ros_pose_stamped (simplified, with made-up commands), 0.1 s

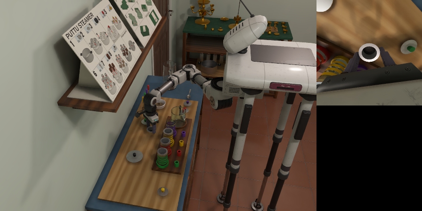R 647 15 863, 0 1 -100, 70 -71 0, 58. Base. Camera 277 1387 2113, 18 -78 -60, -98 -21 -2
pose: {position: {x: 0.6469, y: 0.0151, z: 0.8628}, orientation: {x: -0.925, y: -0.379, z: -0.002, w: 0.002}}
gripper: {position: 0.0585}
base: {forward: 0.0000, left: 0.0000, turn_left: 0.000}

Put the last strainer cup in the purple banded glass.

pose: {position: {x: 0.6356, y: 0.0120, z: 0.9108}, orientation: {x: -0.925, y: -0.379, z: -0.002, w: 0.002}}
gripper: {position: 0.0526}
base: {forward: -0.0002, left: -0.0002, turn_left: 0.000}
